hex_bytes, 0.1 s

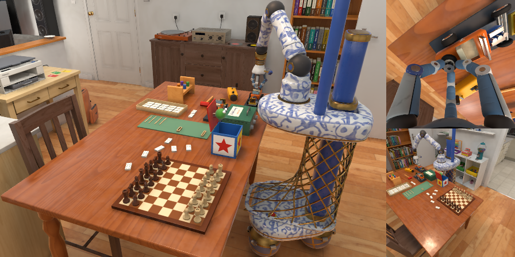R 424 656 1877, 0 100 1, -99 0 -17, 21, tips 0 -22 147, 17 10 147, -12 8 147. Base. Camera 760, 0 46 89, 100 0 0

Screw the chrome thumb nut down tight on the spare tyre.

7F8807804803801AA0F5980084A7DA7A97CE7CD8507D17D3800800800
